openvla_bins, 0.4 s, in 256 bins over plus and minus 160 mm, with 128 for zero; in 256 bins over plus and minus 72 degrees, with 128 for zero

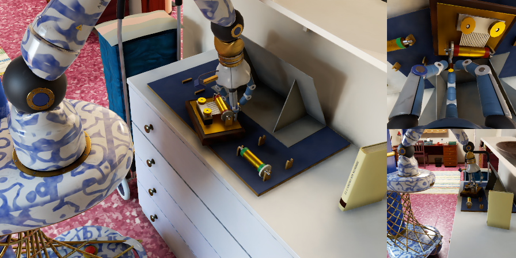R 113 -69 1145, 15 65 74, 12 -76 64, 19, tips 0 -17 147, 15 9 147, -15 9 147. Base. Camera 801, 3 -75 -66

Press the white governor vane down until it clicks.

128 128 128 128 128 128 0 128 133 127 123 125 127 133 125 127 128 128 128
